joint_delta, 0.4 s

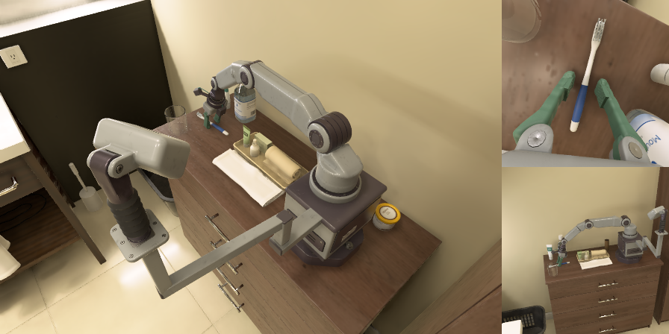R joints 5 84 44 6 34 -15, 618 -40 18, 30 3 -95, 10 -100 0, 36. Camera -271 493 832, 53 -44 -73, -64 -77 0

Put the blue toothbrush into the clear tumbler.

R499504497497499503473
